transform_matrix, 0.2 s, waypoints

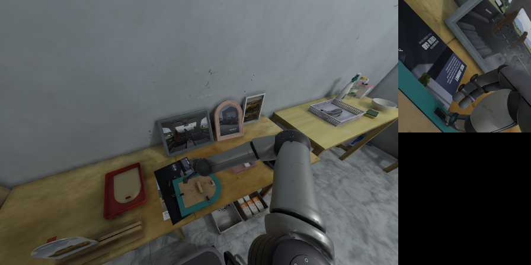R 477 -144 55, 1 0 -100, 100 0 1, 14, tips 12 26 104, 20 52 105, 6 53 105, -8 34 55. Base. Head -22 44. Camera 127 -32 688, 67 -27 -69, -37 -93 0
matrix: -0.003 1.000 0.005 0.477 1.000 0.003 -0.004 -0.144 -0.004 0.005 -1.000 0.055; gripper: 0.014; thumb: 0.012 0.026 0.104; index: 0.020 0.052 0.105; middle: 0.006 0.053 0.105; ring: -0.008 0.034 0.055
base: 0.000 0.000 0.000
head: -0.380 0.765

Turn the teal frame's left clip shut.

matrix: -0.003 1.000 -0.004 0.477 1.000 0.003 0.000 -0.144 0.000 -0.004 -1.000 0.045
head: -0.377 0.765
